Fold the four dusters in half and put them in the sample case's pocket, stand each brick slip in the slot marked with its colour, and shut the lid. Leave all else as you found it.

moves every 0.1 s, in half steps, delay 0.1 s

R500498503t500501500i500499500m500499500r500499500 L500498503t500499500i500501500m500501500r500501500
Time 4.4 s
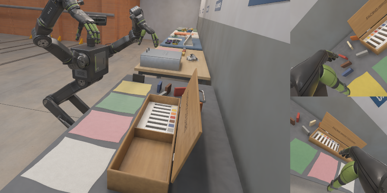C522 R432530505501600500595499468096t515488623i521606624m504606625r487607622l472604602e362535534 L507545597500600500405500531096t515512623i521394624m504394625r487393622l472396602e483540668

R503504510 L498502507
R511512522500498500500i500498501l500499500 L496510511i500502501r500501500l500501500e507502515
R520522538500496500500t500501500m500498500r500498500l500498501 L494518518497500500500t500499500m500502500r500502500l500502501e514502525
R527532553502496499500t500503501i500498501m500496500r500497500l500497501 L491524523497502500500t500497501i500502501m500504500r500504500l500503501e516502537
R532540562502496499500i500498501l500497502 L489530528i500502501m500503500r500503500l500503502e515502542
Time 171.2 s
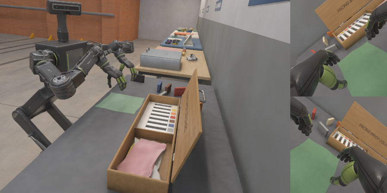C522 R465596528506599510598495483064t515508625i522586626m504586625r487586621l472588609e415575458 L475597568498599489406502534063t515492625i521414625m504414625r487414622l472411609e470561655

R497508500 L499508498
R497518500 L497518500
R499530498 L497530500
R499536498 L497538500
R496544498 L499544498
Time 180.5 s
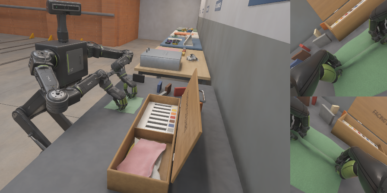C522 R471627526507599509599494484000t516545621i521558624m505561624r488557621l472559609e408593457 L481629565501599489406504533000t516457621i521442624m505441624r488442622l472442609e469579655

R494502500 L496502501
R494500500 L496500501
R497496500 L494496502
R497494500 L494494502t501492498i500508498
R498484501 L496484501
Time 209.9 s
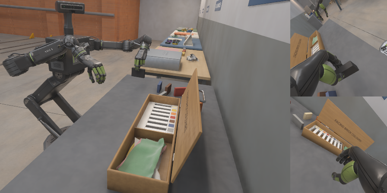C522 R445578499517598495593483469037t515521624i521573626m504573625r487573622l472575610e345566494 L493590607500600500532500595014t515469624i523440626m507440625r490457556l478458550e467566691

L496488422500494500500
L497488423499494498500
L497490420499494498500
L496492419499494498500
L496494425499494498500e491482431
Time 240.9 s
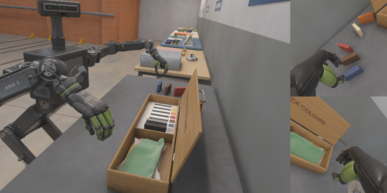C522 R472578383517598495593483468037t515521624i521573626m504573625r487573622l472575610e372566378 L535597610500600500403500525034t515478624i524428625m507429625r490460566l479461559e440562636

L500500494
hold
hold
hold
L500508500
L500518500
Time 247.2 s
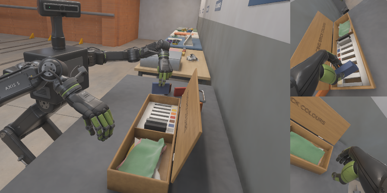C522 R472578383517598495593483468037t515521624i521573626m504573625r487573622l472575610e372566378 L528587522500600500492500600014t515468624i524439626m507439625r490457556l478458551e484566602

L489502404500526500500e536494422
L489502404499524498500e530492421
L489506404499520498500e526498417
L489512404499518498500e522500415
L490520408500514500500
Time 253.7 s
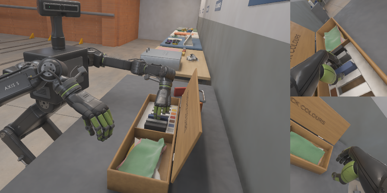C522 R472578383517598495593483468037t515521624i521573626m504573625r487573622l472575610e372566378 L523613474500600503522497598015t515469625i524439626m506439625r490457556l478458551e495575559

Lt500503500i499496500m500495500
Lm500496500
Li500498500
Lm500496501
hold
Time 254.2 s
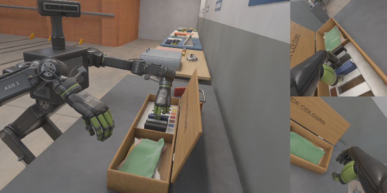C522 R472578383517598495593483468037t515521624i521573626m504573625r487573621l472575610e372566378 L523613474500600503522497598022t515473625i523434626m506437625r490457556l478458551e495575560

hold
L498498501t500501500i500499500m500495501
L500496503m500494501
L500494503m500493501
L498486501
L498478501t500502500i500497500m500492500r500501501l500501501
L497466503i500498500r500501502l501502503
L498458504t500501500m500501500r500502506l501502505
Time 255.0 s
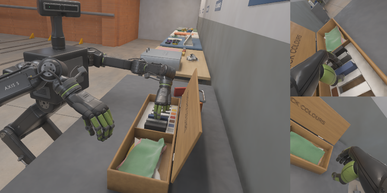C522 R472579383517598495593483468037t515521624i521573626m504573625r487573622l472575610e372566378 L523611474500600503522497598027t515474625i523433626m506430626r490457556l478459551e495574560

L500468503i501500500m500504500r500501504
L500486503r500503504
Lr500502503l500500502
Lr500501503
Lt500501500i500499499m500499500r500500502l500500502
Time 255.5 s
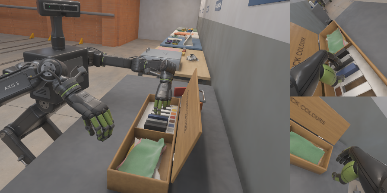C522 R472579383517598495593483468037t515521624i521573626m504573625r487573622l472575610e372566378 L523605474500600503522497598028t515475625i524432626m506432625r490461563l479461557e495571559

L499482508500498500500l500500502
L502464517500496500500t500502500i500497500m500498500r500499501
L508456546500490500500i500498500m500498500r500499501
L516462576500484500500t501502500i500498500m500498500r500499501l500500501
L521472598498478501500r500500501e491492587
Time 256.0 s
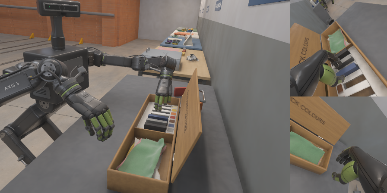C522 R472579383517598495593483468037t515521624i521573626m504573625r487573622l472575610e372566378 L524599481500600504516496599032t514477625i524429625m506429625r490460565l478461559e495568567

L522480608498476501500e484492595
L521488604500476500500
L519494592500476500500
L518496585500476500500
L516498586500476500500
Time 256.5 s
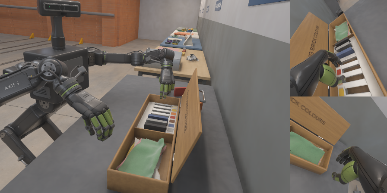C522 R472578383517598495593483468037t515521624i521573626m504573625r487573621l472575610e372566378 L530595507499600502494498600034t515478625i524429625m506429625r490460566l478461560e490568589

L518498588500476500500
L518498588500476500500
L518498588500474500500e467496557
L518500588500474500500e463490558
L518500588500474500500e463492553
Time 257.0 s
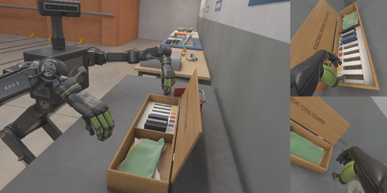C522 R472578383517598495593483468037t515521624i521573626m504573625r487573621l472575610e372566378 L535595529499600502471498596034t515478625i524429625m506429625r490460566l478461560e481567606

L516498586500474500500
L516498586499472498500
L518500588499472498500
L518500588500472500500
L518498588500472500500
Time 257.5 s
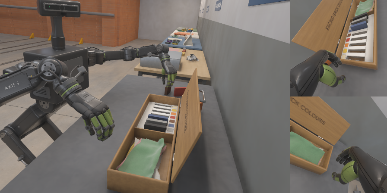C522 R472578383517598495593483468037t515521624i521573626m504573625r487573622l472575610e372566378 L540596552499600501448499585034t515478625i524429625m506429625r490460566l478461560e472567617

L518500588500470500500
L516500586500470500500
L515500588502470499500
L516500589502468499500
L516502586499468498500
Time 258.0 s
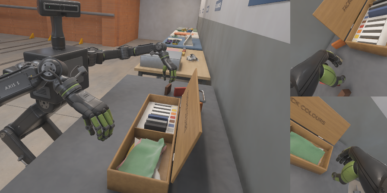C522 R472578383517598495593483468037t515521624i521573626m504573625r487573622l472575610e372566378 L545596573499600501429499570034t515478625i524429625m506429625r490460566l478461560e465567623

L516502586499468498500
L514502580500470500500
L513502568500472500500
L510500552502478499500
L506500534502486499500
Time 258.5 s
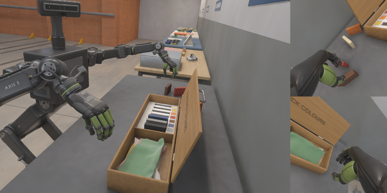C522 R472578383517598495593483468037t515521624i521573626m504573625r487573621l472575610e372566378 L550597596499600500411500545034t515478625i524429625m506429625r490460566l478461560e459566627

L501498520500492500500
hold
hold
L499498498
hold
hold
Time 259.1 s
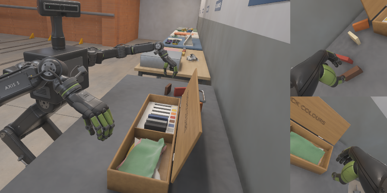C522 R472578383517598495593483468037t515521624i521573626m504573625r487573622l472575610e372566378 L550597600499600500409500540034t515478625i524429625m506429625r490460566l478461560e458566628

L499498498
L499500496
hold
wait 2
L497506500500500497500
L497518500499500496500
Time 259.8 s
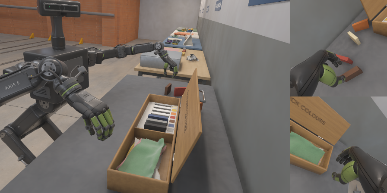C522 R472578383517598495593483468037t515521624i521573626m504573625r487573621l472575610e372566378 L550598599500600500409500540034t515478625i524429625m506429625r490460566l478461560e458566628

L498530501498502494500
L498536501499502493500t500499500
L500542503
L500546500499500496500i500501500m500501500
L499544498
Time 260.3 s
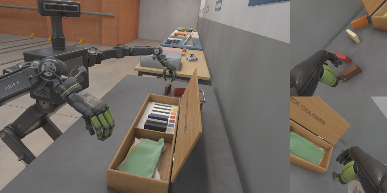C522 R472578383517598495593483468037t515521624i521573626m504573625r487573622l472575610e372566378 L550606600504600499409504541034t515477625i524429625m506429625r490460566l478461560e455567630

L497536500t500498500i500501500
L498526501t500499500i500501500m500501500
L500518500
L500508500
hold
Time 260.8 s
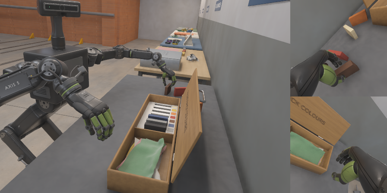C522 R472578383517598495593483468037t515521624i521573626m504573625r487573622l472575610e372566378 L550615599505600498409505541031t516476625i524430625m506430625r490460566l478461560e454568630

hold
Lt499499500i500501500m500501500
hold
Lt500494500i500505500m500505500
L499498498t500494500m500505500
Lt500494500i500505500m500505500
Lt500495500i500505500m500505500
Lt500495500i500505500m500505500
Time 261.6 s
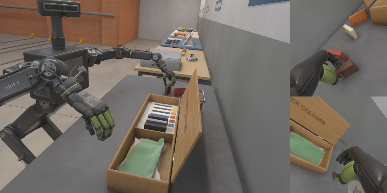C522 R472578383517598495593483468037t515521624i521573626m504573625r487573621l472575610e372566378 L550616599505600498409505541020t515470625i524435625m506435626r490460566l478461560e454568630

Lt500495499i500502500m500502499
Lt501486495i499505498m500506497r500499498l501500498
Lt502476491i498510496m500510495r500500497
Lt503475489i498512495m500512494l501500497
Lt503475490i498513496m499513495r500500497
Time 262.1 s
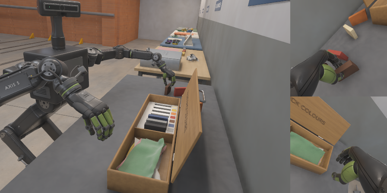C522 R472578383517598495593483468037t515521624i521573626m504573625r487573621l472575610e372566378 L550616599505600498409505541015t515467624i524437625m506437625r490460564l479461558e454568630

Lr500500497l501500498
Lm499513495l500500498
Lr500500497l500500498
L498494501
L497480500r499500497l500499498
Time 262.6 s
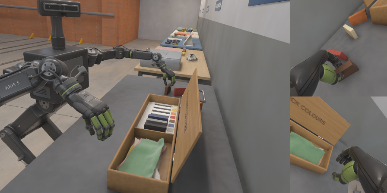C522 R472578383517598495593483468037t515521624i521573626m504573625r487573622l472575610e372566378 L550616599505600498409505541014t515467624i523437625m506438625r491460560l479461555e454568630

L499458498
L499432496500502500500
L498414491500504500500r500499499l500499498
L494414481500508500500e512488495
L491422468500512500500e516488494
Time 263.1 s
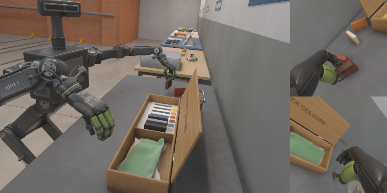C522 R472578383517598495593483468037t515521624i521573626m504573625r487573622l472575610e372566378 L550600598505600498410505544014t515467624i523437625m506438625r490459557l478459552e456566629

L487434448500522500500r500498499l500499499e521492490
L482448431500530500500e525496486
L482462421500534500500e525498483
L482476421500534500500e527498482
L483486425500532500500
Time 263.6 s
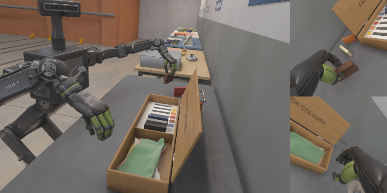C522 R472578383517598495593483468037t515521624i521573626m504573625r487573622l472575610e372566378 L547588582504600497423505563014t515467624i523437625m506438625r490458556l478458551e461565626

L484490432500532500500
L484492435498532501500
L486492435498530501500
L486494435500530500500
L484494435499532498500
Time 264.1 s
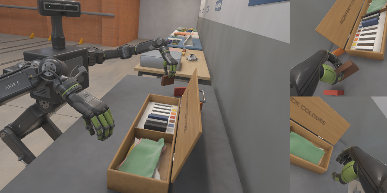C522 R472578383517598495593483468037t515521624i521573626m504573625r487573621l472575610e372566378 L543587564503600496444505583014t515467624i523437625m506438625r490458556l478458551e468565621

L482496433499532498500
L484494432500530500500e531496471
L483494428500530500500
L481494426500530500500
L480496419500532500500
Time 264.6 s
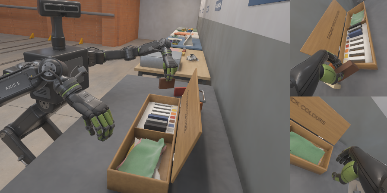C522 R472578383517598495593483468037t515521624i521573626m504573625r487573622l472575610e372567378 L539587546502600495470505595014t515467624i523437625m506438625r490458556l478458551e476566613

L479498415500532500500
L479500408500532500500
L477500403500534500500
L476500402499532498500e536500432
L476500402497528500500e532498430
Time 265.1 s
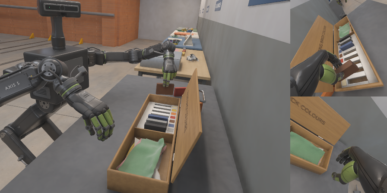C522 R472578383517598495593483468037t515521624i521573626m504573625r487573622l472575610e372566378 L534587521500600495500505600014t515467624i523437625m506438625r490458556l478458551e486567598

L476504405500522500500e526498432
L477508406500520500500e522502431
L477518409500516500500e519508431
L479526415499512498500e516508436
L482538431499508498500e509512452
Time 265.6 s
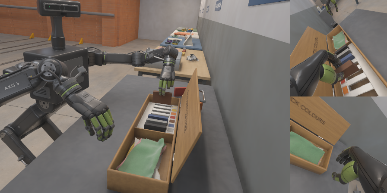C522 R472579383517598495593483468037t515521624i521573626m504573625r487573621l472575610e372566378 L528591496499600495519505598014t515467624i523437625m506438625r490458556l478458551e493567579

L488542449
L491540468
L494530481
L496514493
L497502500500502500500
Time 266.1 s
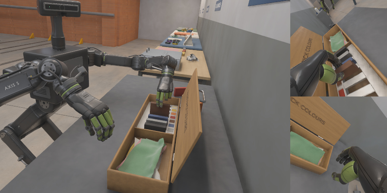C522 R472579383517598495593483468037t515521624i521573626m504573625r487573621l472575610e372566378 L526601485499600495522505597014t515467624i523437625m506438625r490458556l478458551e495571571

L498496504
hold
hold
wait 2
L500496506
hold
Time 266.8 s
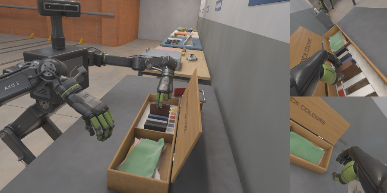C522 R472579383517598495593483468037t515521624i521573626m504573625r487573621l472575610e372566378 L525601485499600495523505597014t515467624i523437625m506438625r490458556l478458551e495572570

hold
hold
L498498501
L498502501
L498508501500502500500
L498508501
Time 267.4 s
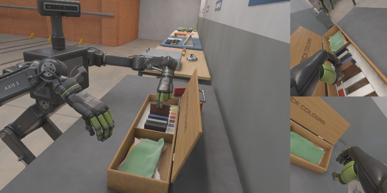C522 R472579383517598495593483468037t515521624i521573626m504573625r487573622l472575610e372566378 L526602485499600495523505597014t515467624i523437625m506438625r490458556l478458551e495572570

L497508503
L497508503
L498508504
L500506503
L498506501
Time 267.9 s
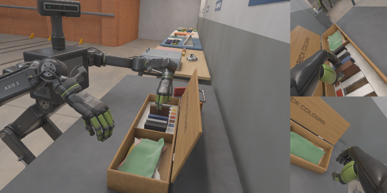C522 R472579383517598495593483468037t515521624i521573626m504573625r487573622l472575610e372566378 L525605485499600495524505597014t515467624i523437625m506438625r490458556l478458551e494574571

L498508501
L498508501
L500506503t502476491m499513494r500499499
L498506504
L498508504
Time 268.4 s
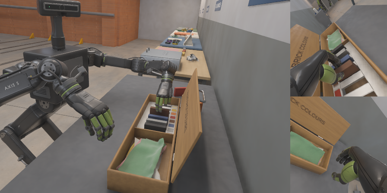C522 R472579383517598495593483468037t515521624i521573626m504573625r487573621l472575610e372566378 L526608485499600495524505597014t515467624i523437625m506438625r490457556l478458551e494575570

L498508501
L498508501
L498506501
L498506504
L498506504
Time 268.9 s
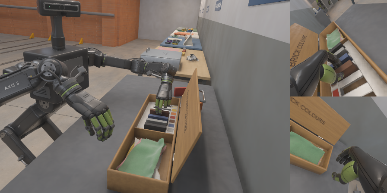C522 R472579383517598495593483468037t515521624i521573626m504573625r487573621l472575610e372566378 L525611485499600495524505597014t515467624i523438625m506438625r490457556l478458551e494577571

L500508503
L498508501
L498508501
L498506501
hold
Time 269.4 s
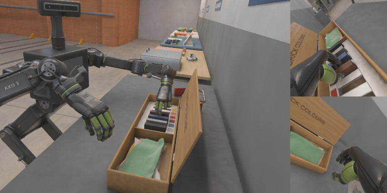C522 R472578383517598495593483468037t515521624i521573626m504573625r487573621l472575610e372566378 L525613485499600495524505597014t515467624i523438625m506438625r490457556l478458551e494578571

L500496503
hold
hold
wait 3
L498498501t501481494i499509497m499509496
Lt500494498i500503499m500503499
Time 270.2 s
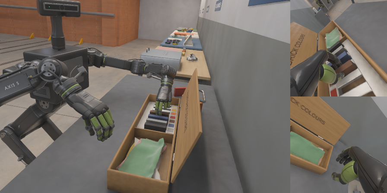C522 R472579383517598495593483468037t515521624i521573626m504573625r487573621l472575610e372566378 L526613485499600495524505597014t515467624i523438625m506438625r490457556l478458551e494578571

L498498504t500501500i500499500m500499500
Lt500503500i500497500m500497500
Li500497500m500497500
hold
hold
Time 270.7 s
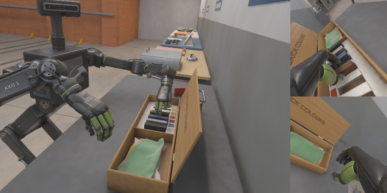C522 R472579383517598495593483468037t515521624i521573626m504573625r487573621l472575610e372566378 L525613485499600495524505597021t515471625i524435625m506435625r490457556l478458551e494578571

Li500501500m500499500
L498498504t500501500i499500500m500498500
hold
L500494503i500499500m500497500
L500486503t500501500
L500476503t500503500i500498500m501496500r500501502l500501501
L498464504i500498500m500499500r500502504l500502504
